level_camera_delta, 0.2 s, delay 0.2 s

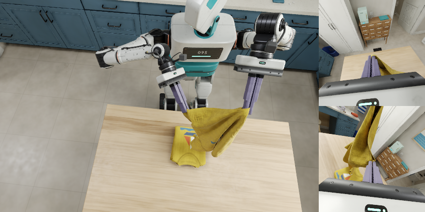R 106 775 322, 39 43 -82, -69 -46 -56, 3. L 283 602 248, -11 64 -76, -99 0 14, 2. Base. Camera 1155, 0 92 40, 100 0 0

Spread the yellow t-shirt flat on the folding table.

R466457484502488520497 L511507506504497503498
